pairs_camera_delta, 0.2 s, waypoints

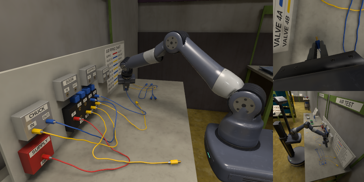R -74 -17 1131, -8 64 77, 98 -7 17, 13. Base. Camera 458, 0 -93 -37

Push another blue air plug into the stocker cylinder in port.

position x=-1 y=-2 z=-5 rotation rx=+0.0 ry=-1.8 rz=-0.8 grip=-13 | base forward=+0 left=+0 turn_left=+0.0
